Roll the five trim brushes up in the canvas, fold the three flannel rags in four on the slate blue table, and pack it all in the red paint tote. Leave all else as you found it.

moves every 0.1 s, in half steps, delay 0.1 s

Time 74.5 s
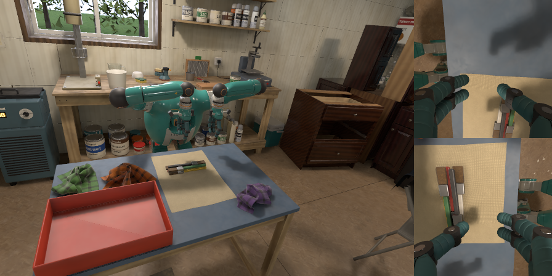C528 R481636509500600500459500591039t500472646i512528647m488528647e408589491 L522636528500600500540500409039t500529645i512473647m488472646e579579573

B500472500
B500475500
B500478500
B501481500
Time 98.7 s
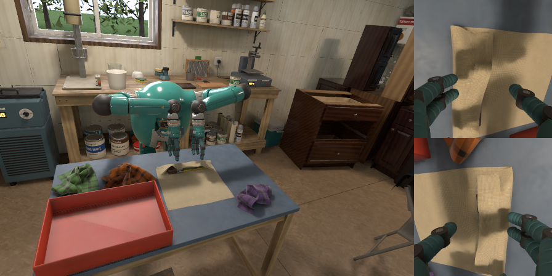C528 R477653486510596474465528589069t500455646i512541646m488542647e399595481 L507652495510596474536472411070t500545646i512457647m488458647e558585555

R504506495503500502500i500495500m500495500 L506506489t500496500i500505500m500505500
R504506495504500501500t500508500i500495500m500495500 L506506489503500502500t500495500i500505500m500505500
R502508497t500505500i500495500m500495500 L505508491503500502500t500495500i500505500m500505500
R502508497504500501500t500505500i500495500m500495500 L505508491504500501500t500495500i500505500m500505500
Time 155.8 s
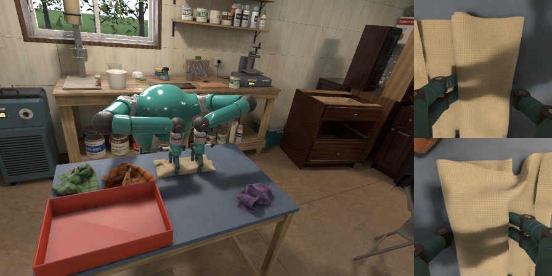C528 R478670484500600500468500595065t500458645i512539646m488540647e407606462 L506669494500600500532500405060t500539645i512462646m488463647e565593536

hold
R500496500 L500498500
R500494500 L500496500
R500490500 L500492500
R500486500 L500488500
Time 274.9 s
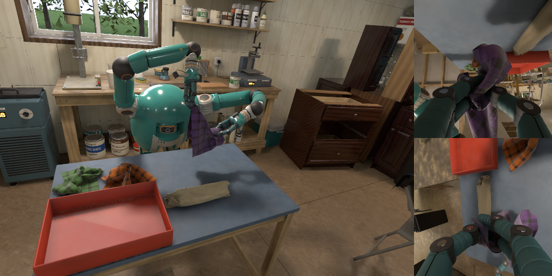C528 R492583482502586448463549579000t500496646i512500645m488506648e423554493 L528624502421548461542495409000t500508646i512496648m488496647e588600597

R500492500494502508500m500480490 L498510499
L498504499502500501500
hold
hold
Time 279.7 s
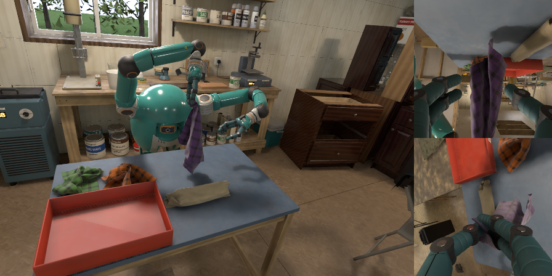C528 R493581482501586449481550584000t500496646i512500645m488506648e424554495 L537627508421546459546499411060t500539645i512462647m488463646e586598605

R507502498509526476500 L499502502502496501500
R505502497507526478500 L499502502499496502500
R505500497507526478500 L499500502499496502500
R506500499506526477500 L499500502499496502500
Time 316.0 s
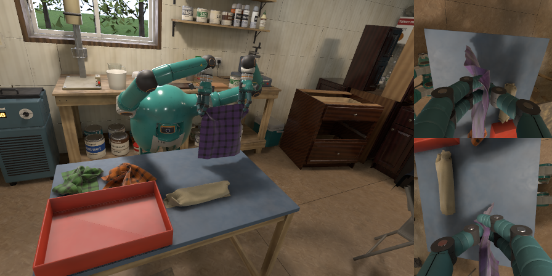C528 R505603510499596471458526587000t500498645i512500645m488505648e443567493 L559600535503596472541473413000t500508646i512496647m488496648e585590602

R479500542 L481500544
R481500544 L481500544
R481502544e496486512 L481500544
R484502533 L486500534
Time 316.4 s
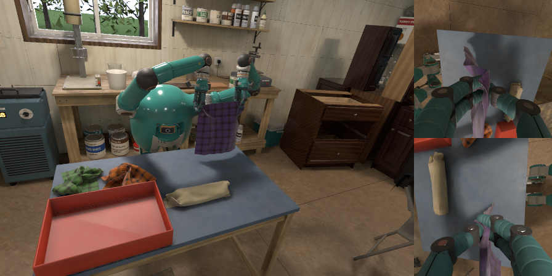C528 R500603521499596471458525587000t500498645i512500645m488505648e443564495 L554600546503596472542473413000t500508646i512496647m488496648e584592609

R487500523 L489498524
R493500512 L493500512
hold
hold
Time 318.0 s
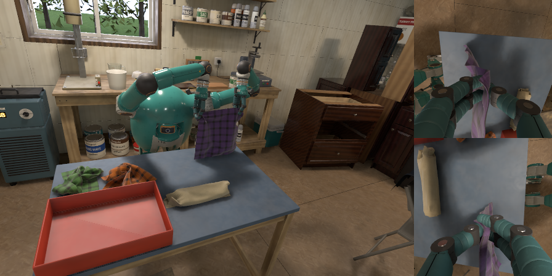C528 R502613517497597475457521588000t500498645i512500645m488505648e444570491 L556610542503597478542479412000t500508646i512496647m488496648e584593610

R517522465506500502500 L516524464507498498500
R517520465506500502500e501516488 L516522464507498498500
R517522465 L516522464507498498500
R516522464504500501500 L514522466507500498500
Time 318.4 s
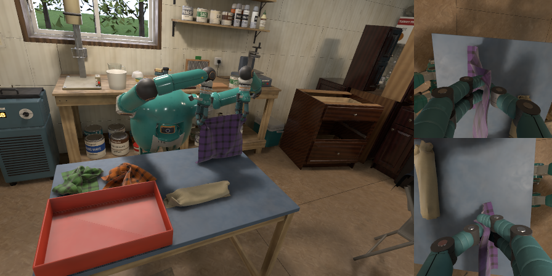C528 R506618510495598480457516589000t500498645i512500645m488505648e445574487 L560615535505599484542483411000t500508646i512496647m488496648e585592604

R514522466506500502500 L514522466505500497500e501494473
R516522467 L516522464507500495500
R517522465503500502500e504506498 L517520465507498495500
R517522465505500504500e500496503 L514524466508498496500
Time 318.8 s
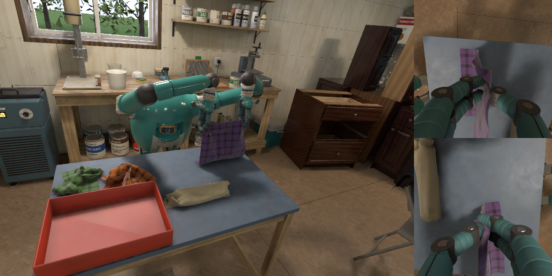C528 R509623503494598483457513589000t500498645i512500645m488505648e445579485 L563619527507599489542487410000t500508646i512496647m488496648e586591597

R517520465504500501500e503504500 L514522466507500498500
R517520465504500501500e505514497 L516522464505500497500
R516522464504500501500 L516522464507500495500
R514520466504500501500 L514522466507500495500
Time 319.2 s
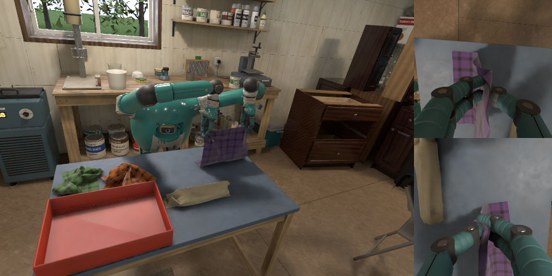C528 R513627495492599487457509590000t500498645i512499645m488505648e446580485 L567624520510599494543491410000t500508646i512496647m488496648e586592589

R516522467504500501500 L514522466507500498500
R517522465503498502500 L514522466507500498500
R516524467 L516524467
R516524467 L516526467
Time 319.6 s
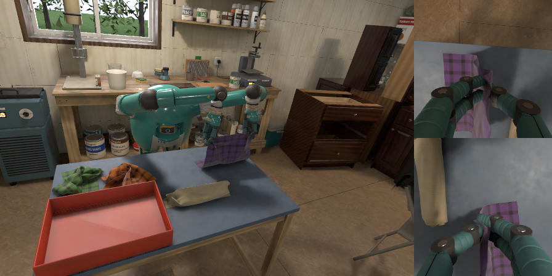C528 R517633487490599489456505590000t500498645i512499645m488505648e450586484 L571630511512599500542495410000t500508646i512496647m488496648e586593579

R515524468500500500500 L513524467
R515526468 L515526468
R516526467 L515526468
R515524468 L515526468e496502479
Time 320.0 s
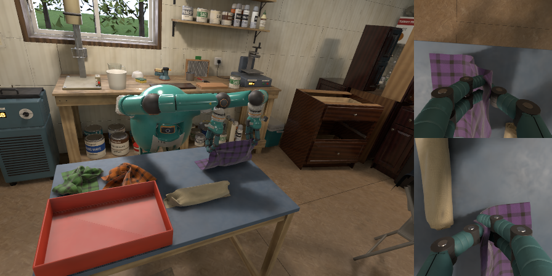C528 R520637480490599490456505590000t500498645i512499645m488505648e452589484 L574634505512599500542495410000t500508646i512496647m488496648e585594575

R513520474 L511520473
R509514482 L508512481
R505508491 L505508491
hold
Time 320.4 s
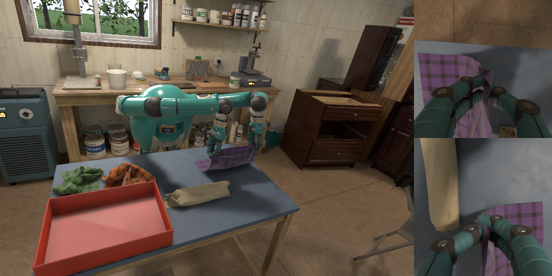C528 R523641476490599490456505590000t500498645i512499645m488505648e454592485 L576638500512599500542495410000t500508646i512496647m488496648e585595571

hold
hold
hold
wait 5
R500508503498500499500 L498508506498500499500
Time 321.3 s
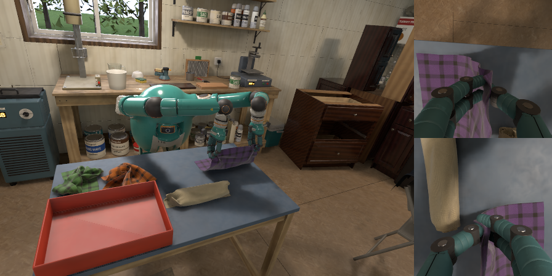C528 R523641475490599489456505590000t500498645i512499645m488505648e454592485 L576638500512599499542494410000t500508646i512496647m488496648e585595571

R499516507497500498500 L497516510
R499524512494500498500e491500493 L495522516496500499500
R498528516492500497500e489498491 L494528521494500498500
R491526524492500497500 L490528525492500497500
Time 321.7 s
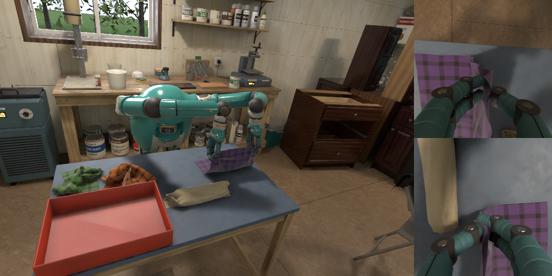C528 R522645477492599486457509590000t500498645i512499645m488505648e453593484 L575642502513599497542492410000t500508646i512496647m488496648e586596574

R488522528492500497500 L488526528491500498500
R486520530492500497500 L485522532491500498500
R486518530492500497500 L487520533491500498500
R485516532494500498500 L487518533493500499500
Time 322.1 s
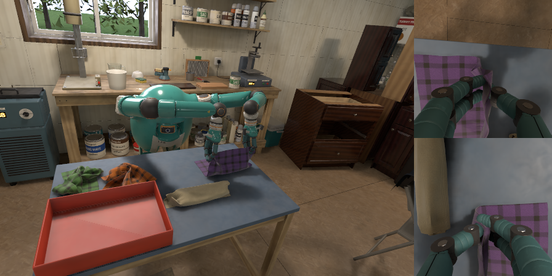C528 R519651484495598480457516589000t500498645i512500645m488505648e449593481 L572648510515598490542484411000t500508646i512496647m488496648e588597585

R485518532494500498500 L486518534492500501500
R485520529494500498500 L487518533492500501500
R486520527495500496500 L487520533493502499500
R488520528495500496500e497494500 L485522532493502499500
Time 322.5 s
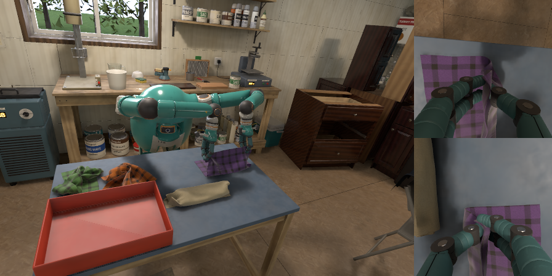C528 R516654490497597476457520588000t500498645i512500645m488505648e448593480 L569652516515598485542479412000t500508646i512496647m488496648e588597592

R488520528496500499500 L486522530494500501500
R488520528496500499500 L488522531494500501500
R486524527497500498500 L488524531494502501500
R486524527498500499500 L488524528496502502500
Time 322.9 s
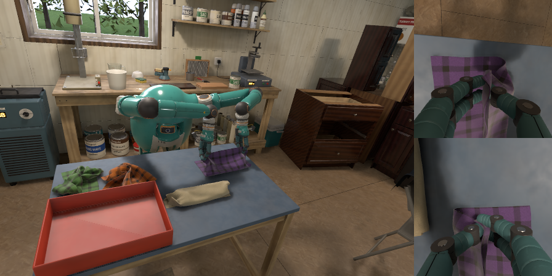C528 R514659496498596473458524587000t500498645i512500645m488505648e448592480 L566657522515597480541475412000t500508646i512496647m488496648e587598601

R489524527498500499500 L488526528498500503500
R490526525 L489526527498500503500
R489524524 L490526525498502503500
R489520520 L491522521498502503500
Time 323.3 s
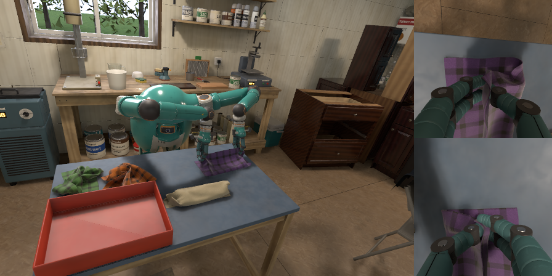C528 R511664501499596472458525587000t500498645i512500645m488505648e449594480 L563662528513596477541474413000t500508646i512496647m488496648e586598608

R494516513 L493516515
R498508506 L498508509499500502500
hold
hold
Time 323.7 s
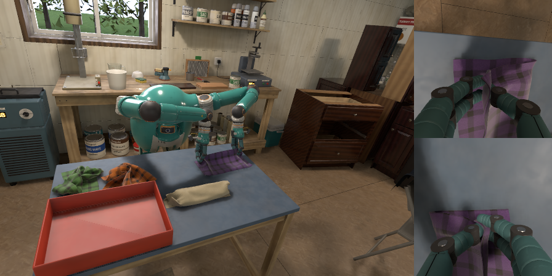C528 R510667504499596472458525587000t500498645i512500645m488505648e450596480 L562665531512596476541473413000t500508646i512496647m488496648e584597612

hold
R500500500
R499500502t500518489i500489494m500483491 L499500502502500501500t500479489i500516492m500517491
R498500503502500501500t500507495i500498498m500492495 L498500503503500502500t500489494i500507496m500508495
R498498506504500501500t500495499i500507501m500502498 L498498503504500501500t500501498i500496499m500496498
R498498506504500501500t500488500i500513501m500508499 L498498506504500501500t500506500i500491500m500491499
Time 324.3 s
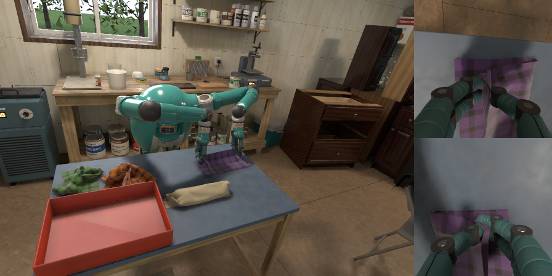C528 R509667504499596472458525587000t500498645i512500645m488505648e450596480 L562665531511597477542475413000t500508646i512495647m488496648e585597612

R498500506504500501500t500490501i500512502m500505499 L498498506503500502500t500506500i500492500
R498500506504500501500t500487501i500514501m500509500 L498498506503500502500t500508500i500491500m500491500
R498498506504500501500t500492501i500508501 L498500506504500501500t500507500i500493500m500493500
R496498505504500501500t500494500i500506500m500507500 L496500505506500502500t500506500i500494500m500494500
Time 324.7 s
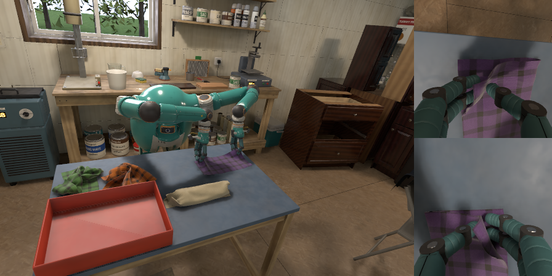C528 R509666506498597476458521588013t500484645i512515646m488514646e449596479 L561665533509598480542478412013t500515645i512486647m488486646e585597612

R496500505504500501500t500495500i500505500m500507500 L496500505t500506500i500494500m500494500
R498500506504498501500m500505500 L498498506503500502500
R498498506504498501500t500495500i500505500m500506500 L498498506506500502500t500505500i500495500m500494500
R496498505506500502500i500504500 L498498506m500496500
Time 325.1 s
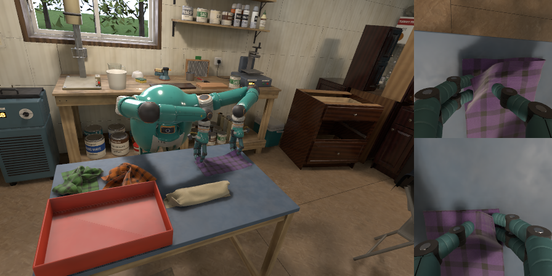C528 R508666507498598479457518589025t500478646i512521647m488521646e449597479 L561664534508598483542482411026t500522645i512479647m488480646e585597611

R496500505t500495500i500505500m500505500 L498500506504500501500t500505500i500495500m500495500
R498500506504500501500i500504500 L498500506503500502500i500496500m500496500
R498498506504500501500t500495500i500505500m500505500 L496500505505500504500t500505500i500494500m500495500
R498498506504500501500i500504500 L498500506i500496500m500496500
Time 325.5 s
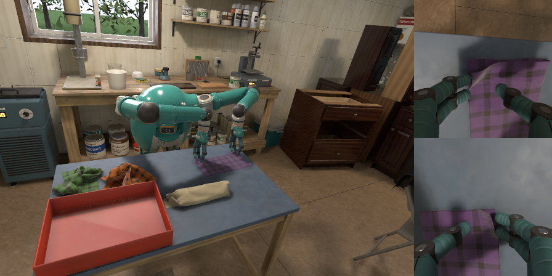C528 R508666508497598482457515589035t500473646i512525647m488526646e448597478 L560664535507599486542485411035t500527645i512475647m488475646e585597611

R498500506504500501500t500495500i500506500m500505500 L498498506504500501500t500505500i500495500m500495500
R496500505504500501500i500504500 L498498506506500502500t500504500m500496500
R498494503504500501500e494494498 L498494503
R499484502504500501500e494486501 L499486502502500501500
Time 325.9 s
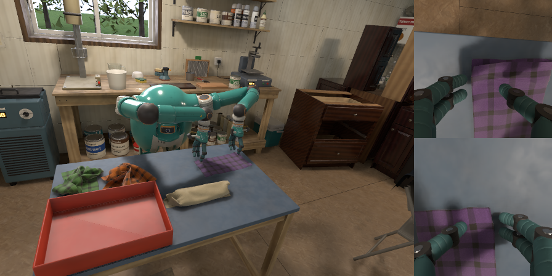C528 R507666509496599485457511590045t500468646i512531647m488531646e448598478 L559664537505599490542489410046t500532645i512469647m488469647e585597610

R499472502503500500500 L499472502502500501500i500499500
R500462500504500498500 L500460500
R500456500504500498500 L501454498504500501500
R498452499504500498500 L500454500
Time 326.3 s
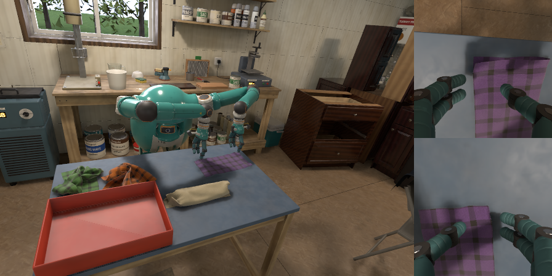C528 R507660510496599488457509590047t500467646i512532647m488531646e446595478 L559659537504599491542490410048t500533645i512468647m488468647e585597610

R500458500 L498460499
R500468500503498500500 L500468500502500501500
R500480500 L500480500
L500492500
